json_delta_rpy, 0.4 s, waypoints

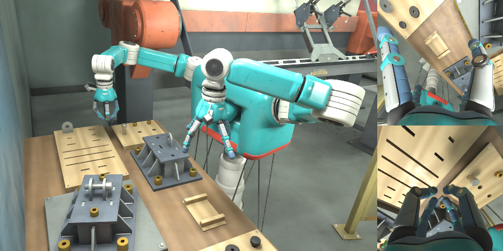R 497 -252 122, -1 -1 -100, -96 28 1, 19, tips 0 -16 123, 17 0 123, 0 16 123, -16 0 123. L 428 277 240, 1 -1 -100, 100 -4 1, 126, tips 0 71 123, 95 0 110, 0 -72 123, -90 0 114. Base. Camera 903 790 616, -56 -71 -43, -80 59 7

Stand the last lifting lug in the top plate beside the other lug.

{"right": {"position": {"x": 73.7, "y": -117.4, "z": -18.4}, "rotation": {"roll": 0.1, "pitch": -0.4, "yaw": -25.1}, "thumb": {"thumb_x": 0.0, "thumb_y": -0.2, "thumb_z": 0.1}, "index": {"index_x": -0.1, "index_y": 0.0, "index_z": 0.0}, "middle": {"middle_x": 0.0, "middle_y": 0.3, "middle_z": 0.1}, "ring": {"ring_x": 0.3, "ring_y": 0.0, "ring_z": 0.0}}, "left": {"position": {"x": 0.0, "y": -0.1, "z": 0.0}, "thumb": {"thumb_x": 0.0, "thumb_y": 1.0, "thumb_z": 0.0}, "index": {"index_x": 2.3, "index_y": 0.0, "index_z": -2.2}, "middle": {"middle_x": 0.0, "middle_y": -0.7, "middle_z": 0.6}, "ring": {"ring_x": -3.6, "ring_y": 0.0, "ring_z": -3.6}}, "base": {"forward": -0.1, "left": 0.0, "turn_left": 0.0}}
